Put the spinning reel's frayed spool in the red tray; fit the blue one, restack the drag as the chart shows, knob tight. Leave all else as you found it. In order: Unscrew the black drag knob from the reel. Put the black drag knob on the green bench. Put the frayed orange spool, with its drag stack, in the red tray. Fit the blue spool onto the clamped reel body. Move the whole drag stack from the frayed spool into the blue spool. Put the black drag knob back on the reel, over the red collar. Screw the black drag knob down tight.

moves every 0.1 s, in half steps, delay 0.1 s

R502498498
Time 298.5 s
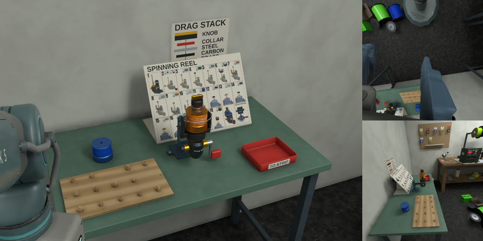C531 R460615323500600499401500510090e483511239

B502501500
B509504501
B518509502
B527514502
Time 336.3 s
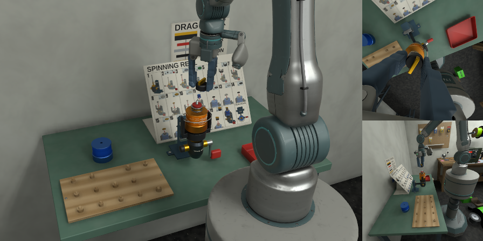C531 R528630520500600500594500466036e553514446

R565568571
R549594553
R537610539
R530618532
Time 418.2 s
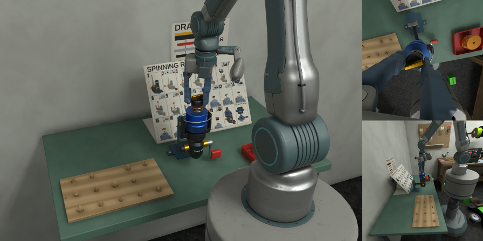C531 R522643512500600500595500467037e549514447

R490498484500622502500
R489498486500622502500
R485498489501622504500
R484498493501622504500
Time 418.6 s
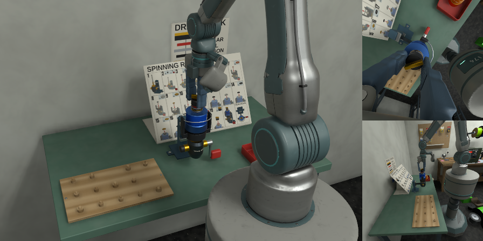C531 R519643510501600500538500408037e549514445

R485498495501624504500
R484498500501624504500
R486498503501612504500
R491498504503592503500
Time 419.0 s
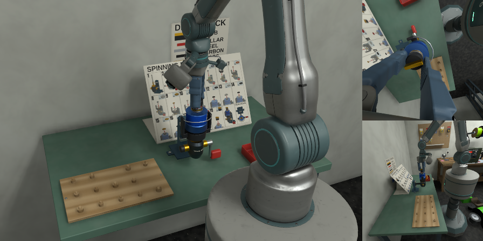C531 R515643510501600499457500410037e547515447

R493498504503578503500
R495498505502572502500
R497498505502572502500
R497498507502572502500
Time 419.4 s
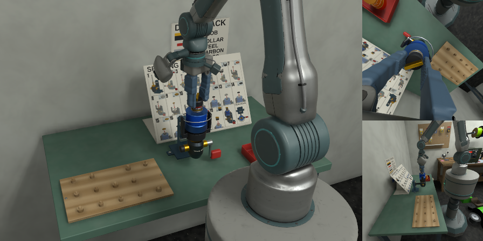C531 R513643511500600499418500443037e546515448

R499498506502572502500
R499498506502572502500
R501498506500572502500
R501498506500572502500
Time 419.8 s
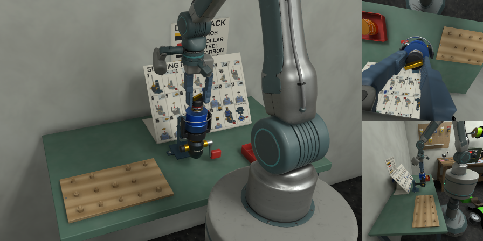C531 R513643514500600500401500489037e546516449

R503498505500570502500
R505498505500570502500
R505498505500572502500
R507498505500572502500
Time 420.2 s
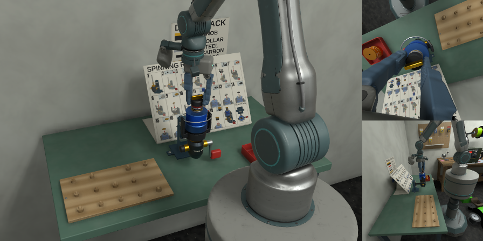C531 R513643516501600500407501537037e545516450

R507498505500572502500
R509498504500572502500
R509498502500572502500
R511498502500572502500
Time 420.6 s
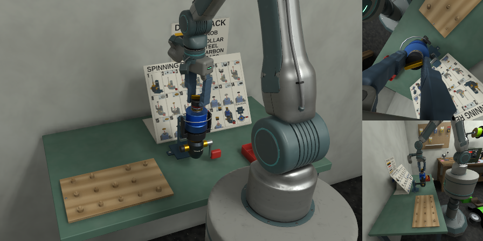C531 R514643518501600500436501577037e546516451

R510498500500572502500
R513498501502572502500
R504498499500494500500
R501498496
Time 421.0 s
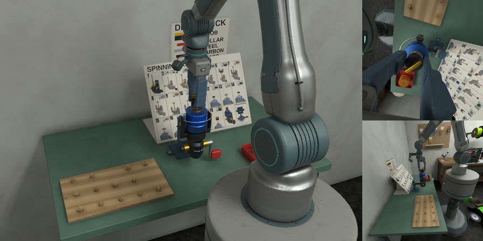C531 R515643518500600500465500594037e546516451

hold
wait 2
R501498496500506502500
R501498496500514502500
R503498497500518502500
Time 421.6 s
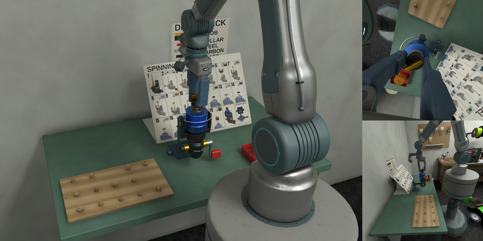C531 R515643518500600500456500590036e546516452

R503498497500516502500
R503498497500512502500
hold
hold
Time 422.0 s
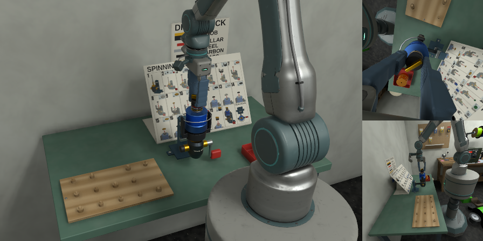C531 R515643518499600500463500593036e546516452

R503498497500504500511
hold
hold
hold
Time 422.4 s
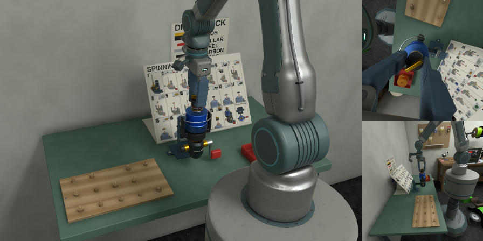C531 R515643518499600500464500593047e546516452

hold
R503498495
R503496495500500500505
R502492500
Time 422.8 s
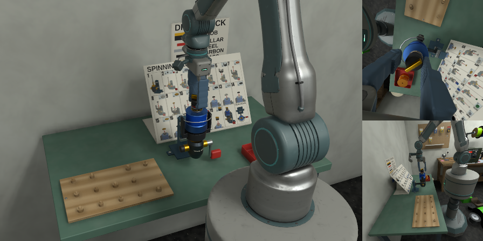C531 R515643518499600500465500594053e546516451

R500482502500500500504
R500456502
R500428500502500500507
R502400498
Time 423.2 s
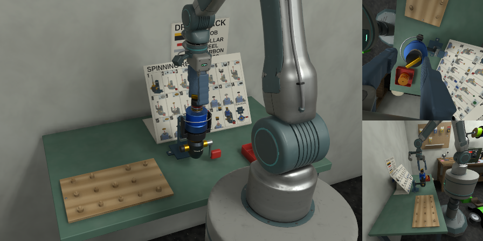C531 R515635519500600500465500594064e548515448

R503384497500500500504
R503392497
R502414500
R502452500
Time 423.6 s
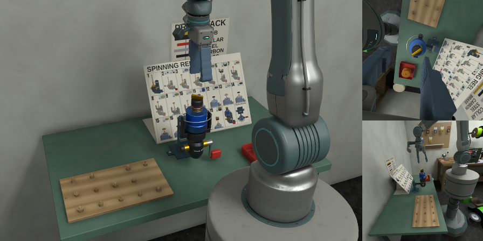C531 R515615519500600501465499594068e552512439

R502480498
hold
hold
hold
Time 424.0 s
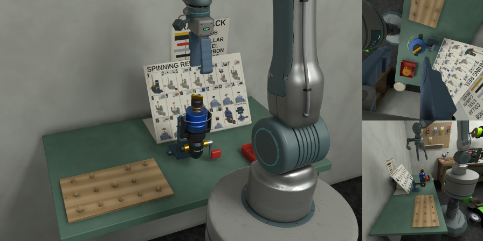C531 R515613519500600500465500594068e552512438

hold
hold
hold
hold
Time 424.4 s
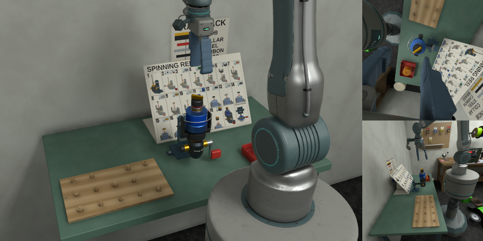C531 R515613519500600500465500594068e552512438

hold
hold
hold
hold
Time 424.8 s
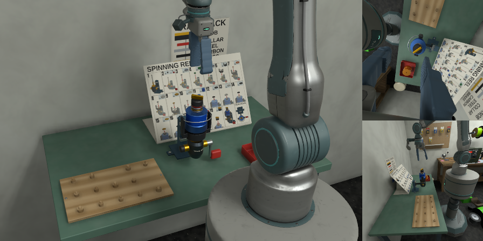C531 R515613519500600500465500594068e552512438

done
